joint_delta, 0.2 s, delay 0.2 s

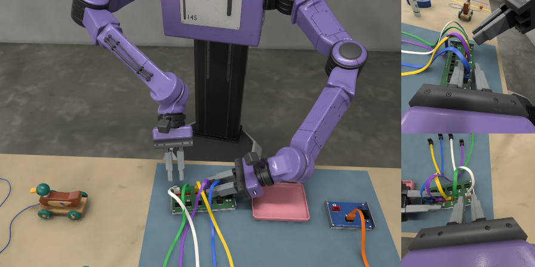R joints 99 12 66 79 51 54 50, 652 31 860, 61 21 -76, 32 -95 0, 17. L joints 73 40 87 63 143 56 -107, 645 122 829, 23 -88 -41, -97 -25 1, 23. Torso joints 675. Camera 1124 213 1531, -67 -17 -72, -24 97 -1

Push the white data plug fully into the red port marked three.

R475457513399549484433500 L498487488480492507505500 T499
